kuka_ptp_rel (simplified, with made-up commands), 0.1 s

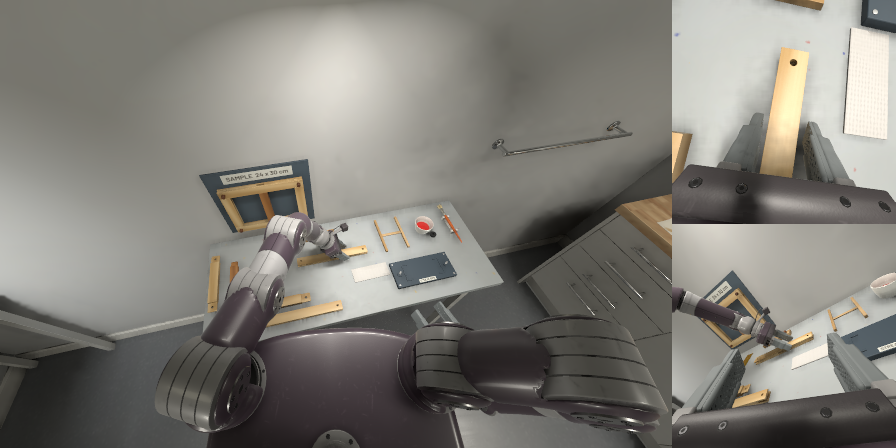R joints 103 41 84 68 -124 -78 -167, 226 -286 206, 92 38 -7, 32 -86 -41, 94. L joints -17 105 -20 65 66 32 58, 541 -68 25, 9 -53 -84, -99 -16 0, 46. Torso joints 931. Base. Camera 16 -6 938, 59 -3 -80, -6 -100 0

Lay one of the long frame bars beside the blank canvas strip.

; hold
